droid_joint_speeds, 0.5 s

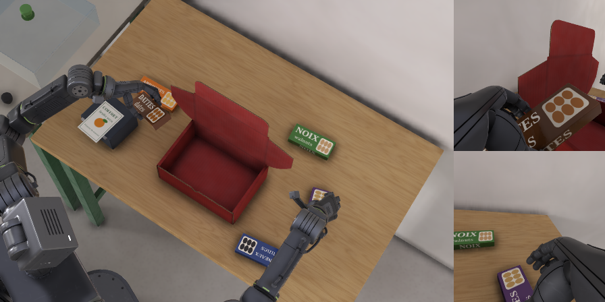R joints 85 27 -79 51 82 -51 42, 741 -156 115, 3 46 -89, 99 -16 -5, 60, tips 13 3 105, 18 76 106, 3 76 105, -10 76 102, -23 76 91. L joints 6 56 17 119 83 -61 35, 491 298 173, 21 -69 -69, -97 -9 -21, 50, tips 13 -8 105, 18 -71 106, 3 -70 105, -10 -69 102, -23 -69 92. Torso joints 635. Base. Camera 161 -567 1905, 23 34 -91, 84 -54 1

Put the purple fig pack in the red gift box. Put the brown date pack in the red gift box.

[-0.49, 0.25, 0.29, 0.65, -1.57, 0.22, 1.48, 0.00, 0.000, -0.007, -0.001, 0.000, 0.007, -0.001, 0.000, 0.008, 0.000, 0.000, 0.011, 0.000, 0.000, 0.010, -0.005, 0.94, -0.30, -1.10, 0.08, -0.77, -0.27, 0.72, 0.56, 0.000, 0.000, 0.000, 0.000, 0.000, 0.000, 0.000, 0.000, 0.000, 0.000, 0.000, 0.000, 0.000, 0.000, 0.000, 0.000, 0.000, 0.000, 0.000]
